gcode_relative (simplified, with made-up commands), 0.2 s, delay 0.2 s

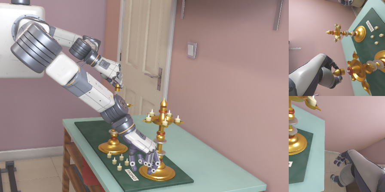R 378 -521 933, 0 0 -100, 86 -50 0, 34, tips 15 22 124, 24 71 125, 6 72 126, -10 40 66, -21 39 60. L 438 -79 1109, 61 36 -71, -51 86 0, 8, tips 15 -32 124, 16 -65 125, 7 -45 63, -10 -42 56, -22 -42 51. Base. Camera -83 -1474 1440, 41 88 -24, 91 -40 8

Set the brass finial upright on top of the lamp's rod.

T1 G91 G1 X0.0 Y0.0 Z0.0 A0.0 B0.0 C0.0 S34.0
T2 G91 G1 X-0.5 Y1.1 Z-2.2 A-0.2 B-1.0 C0.0 S0.0
